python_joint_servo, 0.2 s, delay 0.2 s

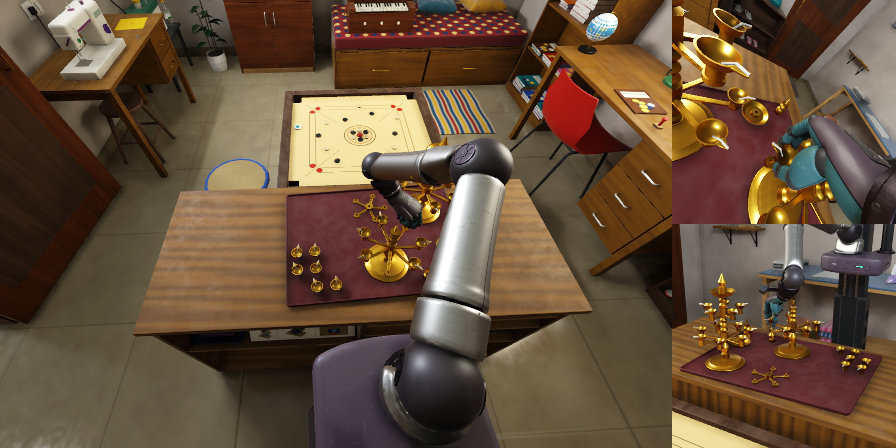R joints 25 74 39 72 110 -88 -23, 555 -138 929, -4 -6 -100, -57 -82 7, 12, tips 15 33 124, 24 60 125, 6 60 125, -10 42 56, -22 41 51. Torso joints 835. Base. Head -6 54. Camera 16 146 1711, 58 -6 -81, -10 -100 0
arm.servo_j([0.432, 1.291, 0.682, 1.256, 1.918, -1.544, -0.402])
arm.gripper.move(0.012)
arm.move_thumb(0.015, 0.033, 0.124)
arm.move_index(0.024, 0.060, 0.125)
arm.move_middle(0.006, 0.060, 0.125)
arm.move_ring(-0.010, 0.042, 0.056)
arm.move_little(-0.022, 0.041, 0.051)
torso.move(0.835)
base.move(0.000, 0.000, 0.000)
head.move(-0.099, 0.951)

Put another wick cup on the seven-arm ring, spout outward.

arm.servo_j([0.425, 1.319, 0.676, 1.222, 1.928, -1.548, -0.389])
arm.gripper.move(0.000)
arm.move_thumb(0.015, 0.042, 0.121)
arm.move_index(0.023, 0.055, 0.123)
arm.move_middle(0.006, 0.056, 0.123)
arm.move_ring(-0.010, 0.043, 0.055)
arm.move_little(-0.021, 0.041, 0.052)
head.move(-0.099, 0.950)
